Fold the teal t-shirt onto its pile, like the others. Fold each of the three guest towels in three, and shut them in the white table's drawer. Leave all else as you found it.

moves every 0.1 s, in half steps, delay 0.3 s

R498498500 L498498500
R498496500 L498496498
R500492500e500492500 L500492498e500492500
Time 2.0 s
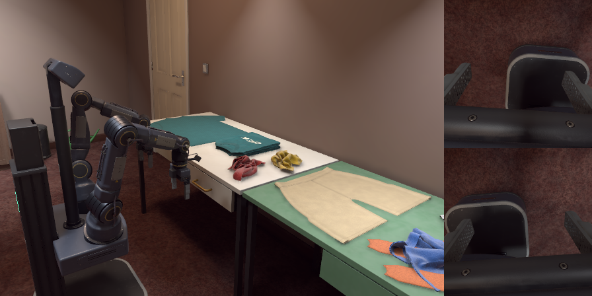C520 R459679595500600500556500417110e415590538 L402679680500600500556500417110e332591664

R500484498e500484500 L500484498e502484500
R498476498e500474500 L498476500e502474500
R498468498e500468500 L498468500e500468502
R498460500e500462500 L498460500e500462502
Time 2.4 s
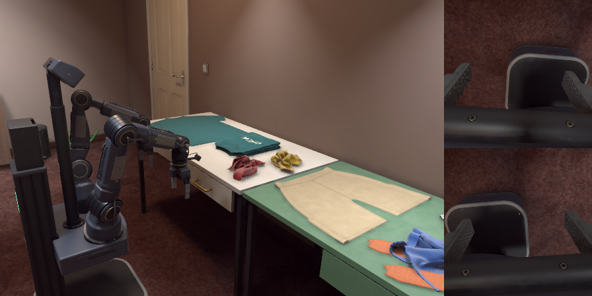C520 R459677595500600500556500417110e415588538 L402677680500600500556500417110e332589664

R500456500e500460500 L498456500e500460500
R500448500e498458498 L500448498e498458498
R498450498e498460498 L500452498e498458498
R498454498e500460500 L498454498e500460500
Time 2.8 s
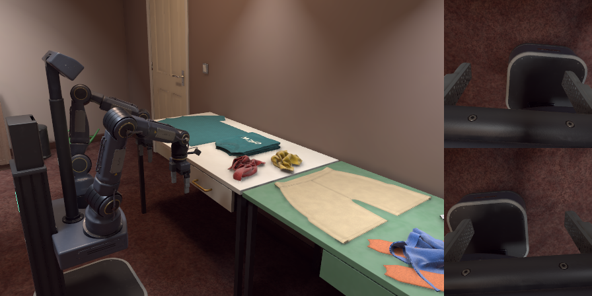C520 R459670595500600500556500417110e415583538 L402670681500600500556500417110e332584664

R498460500e502460502 L498458500e500460500
R498460500e502460502 L500460500e502460500
R498458498e500460500 L500458498e502460500
R500462498e500460500 L498460498e500460500
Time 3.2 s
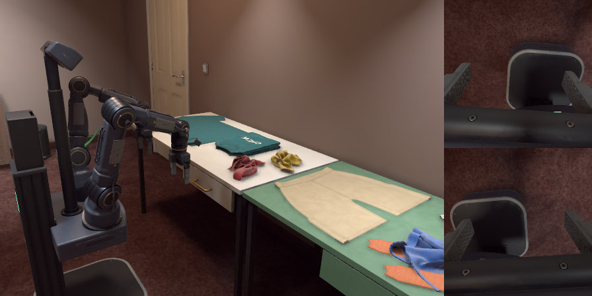C520 R459659595500600500556500417110e414572537 L402659681500600500556500417110e331572664

R498460500e500460502 L498458500e500460500
R498460500e500460502 L498462500e500462502
R498460498e500460500 L498460500e502460502
R498458498e502460500 L498458498e500458500
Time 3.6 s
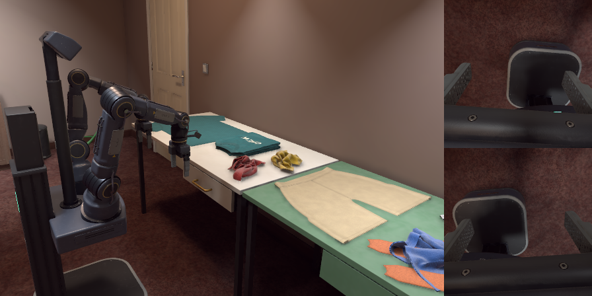C520 R459650595500600500556500417110e414563537 L402650680500600500556500417110e331563663

R498458498e502460500 L500458498e502458500
R500460500e502460502 L500460498e502460500
R500462500e500460502 L498462500e502462500
R498458500e500460500 L498458500e500460500
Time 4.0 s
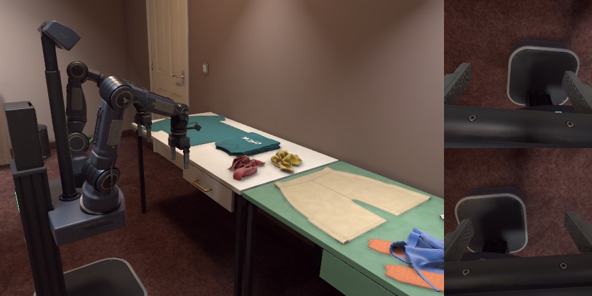C520 R459641595500600500556500417110e414554537 L402641680500600500556500417110e331554664

R498456498e500458500 L498456498e500458500
R498456498e500458500 L498456498e500458500
R498460500e500460502 L498460500e502460502
R498460500e500460500 L498460500e500460502
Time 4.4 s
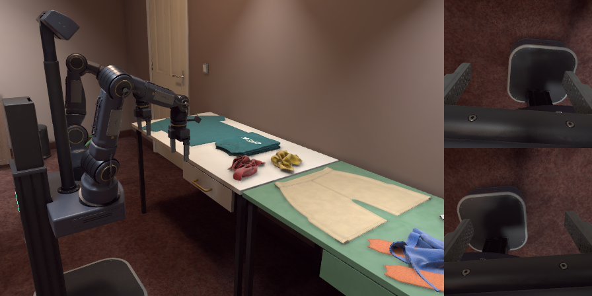C520 R459632595500600500556500417110e414545537 L402632680500600500556500417110e331545663

R498458498e500460500 L500458498e500460500
R498460498e500460500 L500460498e502460500
R498462498e502460502 L498462498e502460500
R500458500e502458500 L498458500e500458500
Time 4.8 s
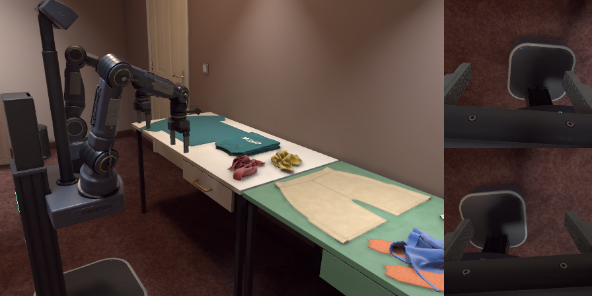C520 R459623595500600500556500417110e414536537 L402623681500600500556500417110e331536664

R498454500e500458500 L498454500e500458500
R498456498e500458500 L498456498e500460500
R498460498e500460500 L498460498e500460500
R498462498e502460502 L498462500e502460502
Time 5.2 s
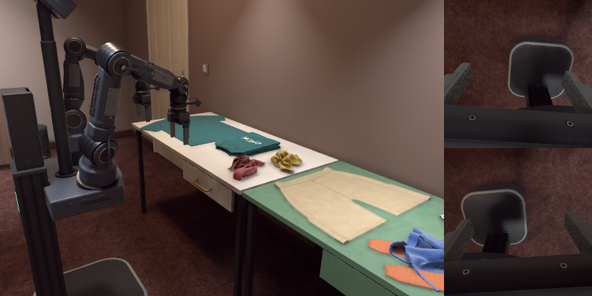C520 R459614595500600500556500417110e414527537 L402614681500600500556500417110e331527664

R498460498e500460502 L498460500e502460502
R498460500e500458502 L498458498e502458500
R498464500e502460502 L498464498e504460502
R498472498e504462504 L498472498e504464502
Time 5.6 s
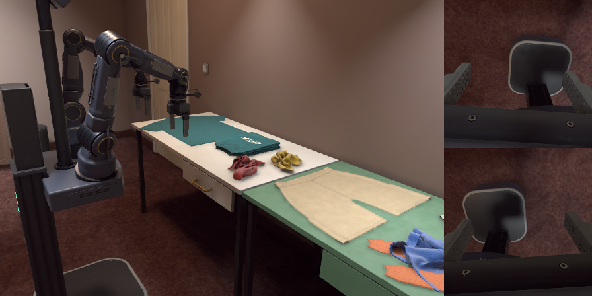C520 R459607595500600500556500417110e414520537 L402607681500600500556500417110e331521664

R500482498e502474502 L498482498e504474502
R500490500e502488502 L498490498e502488500
R498494500
hold
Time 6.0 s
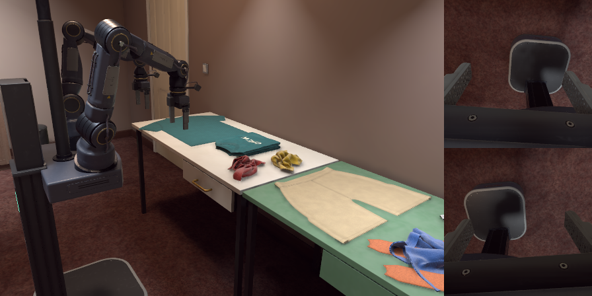C520 R459600595500600500556500417110e415510538 L402599680500600500556500417110e332511664

hold
hold
B501501500
B503504500
B506510500
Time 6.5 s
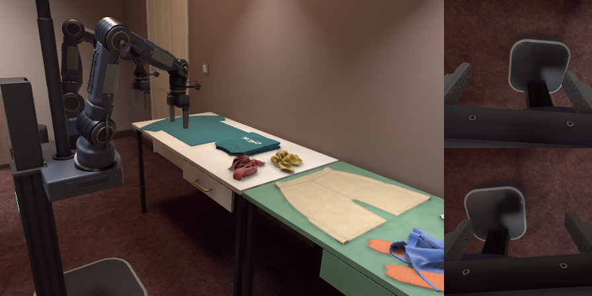C520 R459599595500600500556500417110e415510538 L402599680500600500556500417110e332511664

B509516500
B513521500
B516526500
B519531500
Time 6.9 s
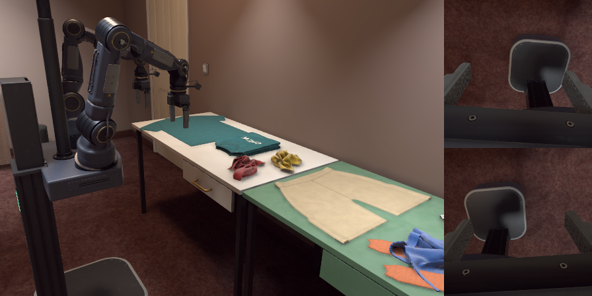C520 R459599598500600500556500417110e415510543 L402599683500600500556500417110e332511668

L498498500 B522536500
B525541500
B527544500
B529548499
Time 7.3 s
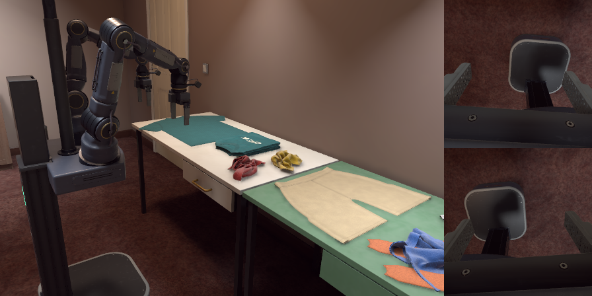C520 R458599613500600500556500417110e414510559 L402599698500600500556500417110e331511684

B531551499
B533555500
B534557500
B536559500
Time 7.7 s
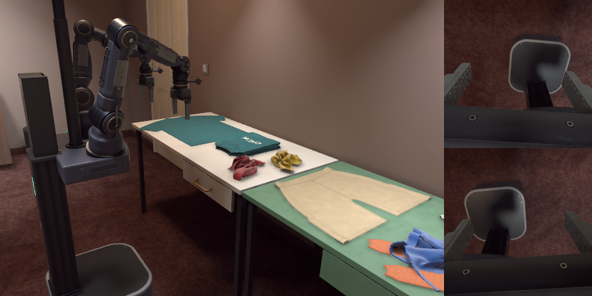C520 R457599636500600500556500417110e413510583 L401599722500600500556500417110e330511709

B537560500
B538561500
R498498498 B538561500
B537561500
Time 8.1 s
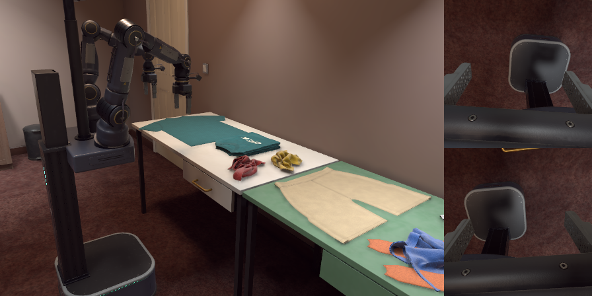C520 R455599666500600500556500417110e411510613 L399599751500600500556500417110e328511739

B538562499
B537561499
B535558500
B534556500
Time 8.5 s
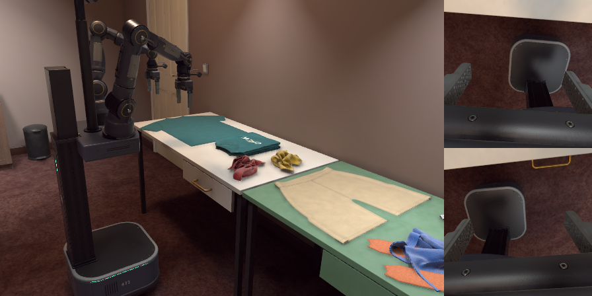C520 R454599697500600500556500417110e410510644 L398599783500600500556500417110e327511771

B533554500
B531551500
B528547500
B527544500
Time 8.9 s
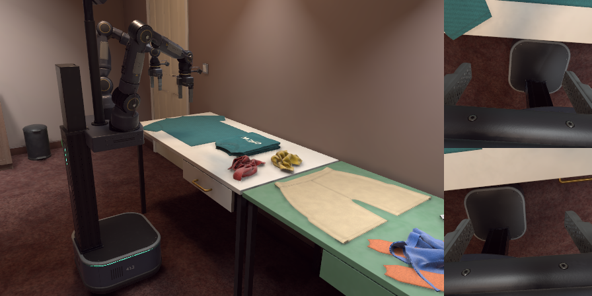C520 R453599727500600500556500417110e408510674 L396599813500600500556500417110e326511800

B525540500
B521535500
B518530500
B515525500
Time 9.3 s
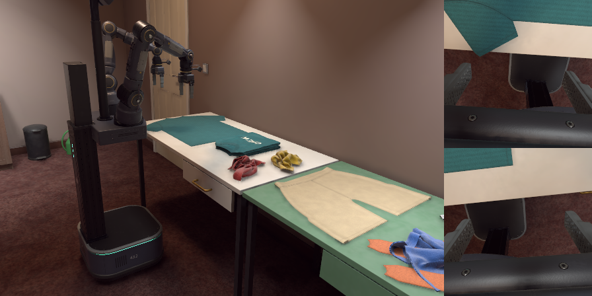C520 R451599752500600500556500417110e407510697 L395599837500600500556500417110e325511823

B512520500
B509515499
B506510499
hold
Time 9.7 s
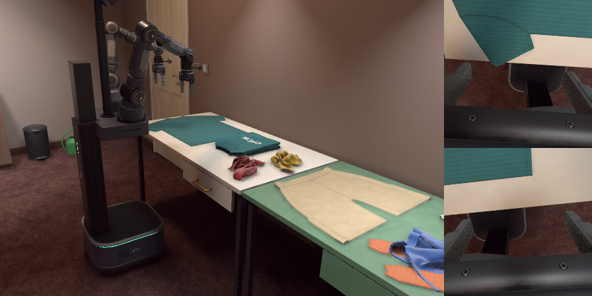C520 R451599766500600500556500417110e406510710 L394599852500600500556500417110e324511836

hold
hold
hold
hold
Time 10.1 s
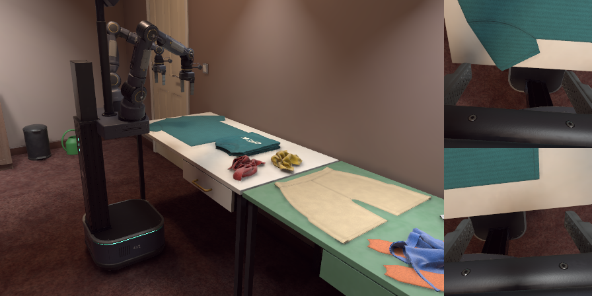C520 R450599771500600500556500417110e406510713 L394599856500600500556500417110e324511839

R498520498502500498495 L490520498500502500495
R500542494504500494489 L482542492500506500489
R500556490504500494500 L476556490500508500500
R502560490504500494483 L474560492500508500483
